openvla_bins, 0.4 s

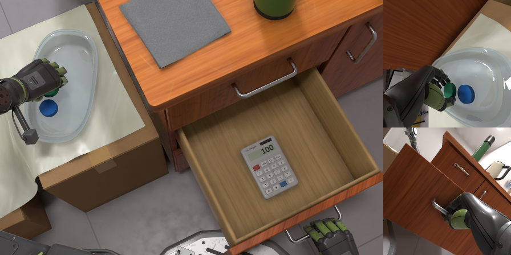R 277 241 1058, -28 -32 91, -35 -85 -40, 0, tips 14 48 122, 21 53 126, 4 48 124, -12 47 121, -28 58 110. L -346 -94 1104, -20 4 98, -78 59 -19, 37, tips 16 -22 124, 21 -73 126, 4 -75 126, -12 -69 122, -28 -71 109. Camera 1485, -1 -31 -95

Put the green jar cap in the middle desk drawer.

128 128 128 128 128 128 0 128 128 128 128 128 128 128 128 128 128 128 128 128 128 128 141 119 94 159 149 115 59 128 128 128 128 128 128 128 128 128 128 128 128 128 128 128
